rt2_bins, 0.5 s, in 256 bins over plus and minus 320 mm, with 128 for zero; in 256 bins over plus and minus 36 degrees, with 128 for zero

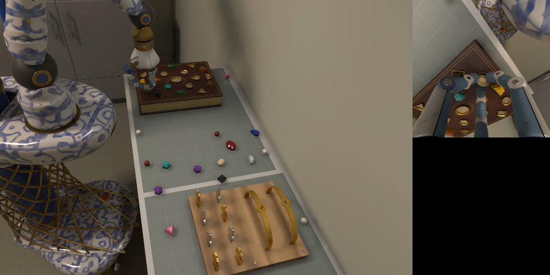R 314 182 79, -1 0 -100, -64 77 0, 17, tips 0 -15 146, 16 9 146, -14 8 147. Base. Camera 545 -653 711, -1 70 -72, 99 8 7

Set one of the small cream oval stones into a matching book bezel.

0 128 128 126 128 128 126 252 128 128 128 128 128 128 128 128 128 128 128 128
